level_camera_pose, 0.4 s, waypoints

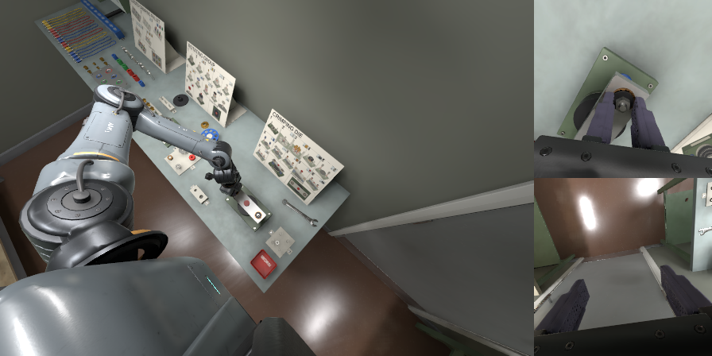R 495 319 -273, 0 100 0, -71 0 71, 94. L -153 807 251, 0 100 0, 40 0 92, 25. Base. Head 45 69. Camera 930, 0 93 36, 100 0 0
R624580182500600500429500571094 L462702313500600500540500592025 B500500500 E500500

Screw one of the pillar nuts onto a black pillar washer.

L462702313500600500452500588025 E499500
